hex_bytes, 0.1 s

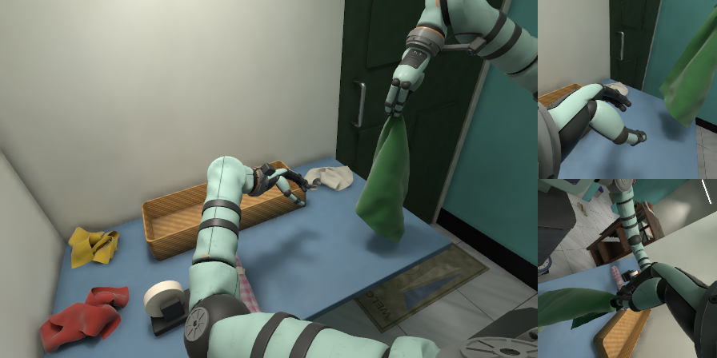R 236 226 547, -13 98 14, -71 0 -71, 0, tips 13 33 105, 19 41 105, 4 40 105. L 49 414 540, 75 64 -17, -22 0 -98, 49, tips 12 -9 105, 18 -70 106, 4 -71 105. Base. Camera 1370, -5 56 83, 100 8 0

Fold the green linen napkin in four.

8138087FD8077E4762FFF80080080080080080080080080080B7CF7FB7E180D82061E800800800800800800800800800800800800
